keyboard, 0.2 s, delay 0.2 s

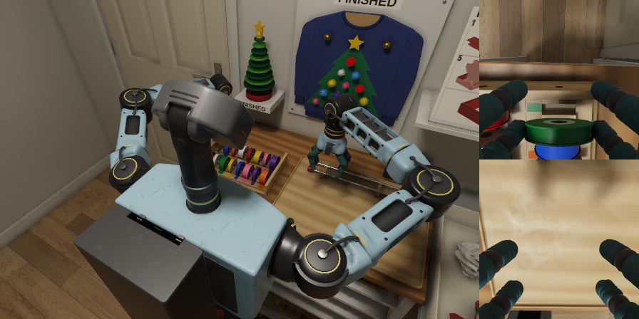R 256 642 675, 0 100 0, 87 0 -49, 62, tips 19 -39 131, 19 39 131, -19 39 131, -19 -38 131. L -129 696 962, -19 98 10, 48 0 88, 48, tips 19 32 131, 19 -32 131, -19 -34 131, -19 35 131. Base. Camera 802, -3 66 75, 100 4 0

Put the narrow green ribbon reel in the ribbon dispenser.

R> d15 f13 w17 i2 e13 j1 x39 thumb 0 8 0 index 0 -8 0 middle 0 -8 0 ring 0 9 0 L> f13 s1 ring 0 -1 0
